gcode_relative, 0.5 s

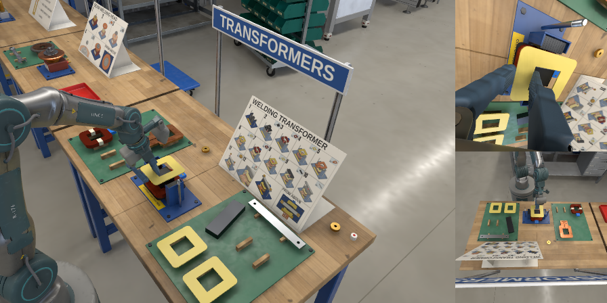R 475 174 108, 29 1 -96, 96 5 29, 29. Base. Camera 124 -666 929, 48 61 -63, 81 -59 4

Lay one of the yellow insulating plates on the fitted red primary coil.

G91 G1 X0.2 Y-1.0 Z-4.2 A0.0 B0.0 C0.0 S19.6
